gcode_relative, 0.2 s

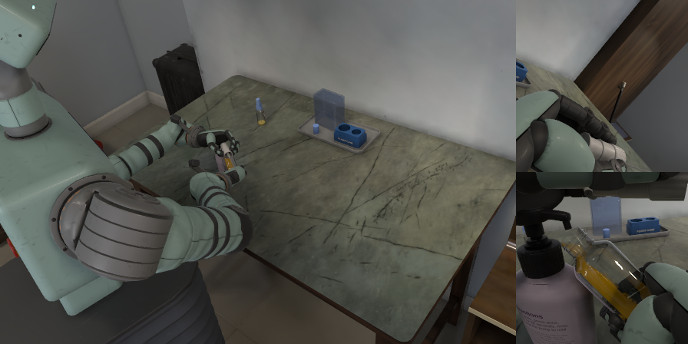R 440 229 46, 22 73 -64, 96 -26 3, 0, tips -6 14 97, 17 29 65, 5 24 60. L 423 191 164, -28 -96 -3, -96 28 0, 14, tips 13 -25 104, 18 -51 105, 3 -53 105. Base. Camera -11 -693 887, 39 66 -64, 79 -60 -14

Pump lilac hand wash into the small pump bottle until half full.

T1 G91 G1 X0.4 Y0.1 Z-0.4 A0.0 B0.0 C0.0 S2.0
T2 G91 G1 X0.0 Y0.3 Z10.1 A0.0 B0.0 C0.0 S0.5
